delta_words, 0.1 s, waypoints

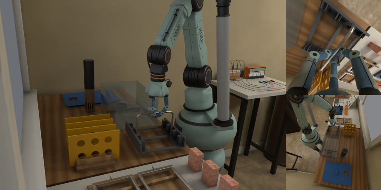R 71 415 948, 0 100 -1, 37 -1 -93, 0, tips 0 -5 145, 8 5 143, -2 3 144. Base. Camera 553, 1 33 94, 100 -4 0

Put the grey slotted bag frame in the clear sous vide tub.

R up 70 tipaway 0 open 35t500527479i472483474m531480466 B500500500
